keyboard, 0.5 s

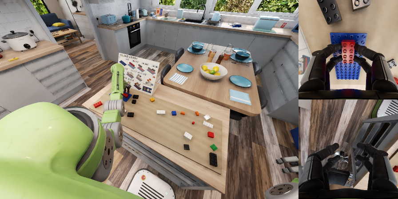R 667 569 72, 0 100 0, -100 0 10, 43, tips 18 -30 147, 18 29 147, -18 29 147, -18 -30 147. L -223 636 623, 0 100 1, -46 1 -89, 25, tips 18 20 146, 18 -21 146, -18 -21 146, -18 20 146. Base. Camera 677, 0 75 66, 100 0 0

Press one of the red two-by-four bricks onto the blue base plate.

R> d1 s1 L> f21 s1 x15 index 0 0 1 ring 0 -1 -1
